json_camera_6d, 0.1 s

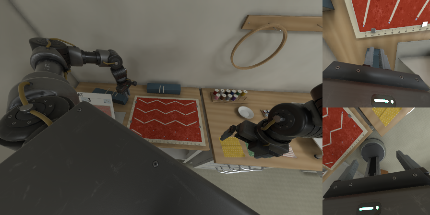R 292 143 400, 0 56 83, 85 44 -29, 110. L -250 -92 805, 0 56 83, -40 76 -51, 16. Base. Head 32 56. Camera 1519, 0 -56 -83
{"right": {"position": [0.292, 0.143, 0.400], "rotation": [0.529, -0.704, 0.473, 0.849, 0.440, -0.294], "gripper": 0.110}, "left": {"position": [-0.250, -0.092, 0.805], "rotation": [0.917, 0.330, -0.225, -0.400, 0.761, -0.511], "gripper": 0.016}, "base": [0.000, 0.000, 0.000], "head": [0.558, 0.978]}

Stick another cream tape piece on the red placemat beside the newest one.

{"right": {"position": [0.293, 0.143, 0.400], "rotation": [0.529, -0.704, 0.473, 0.848, 0.440, -0.293], "gripper": 0.110}, "left": {"position": [-0.273, -0.110, 0.818], "rotation": [1.000, -0.022, 0.012, 0.025, 0.830, -0.558], "gripper": 0.016}, "base": [0.000, 0.000, 0.000], "head": [0.557, 0.978]}
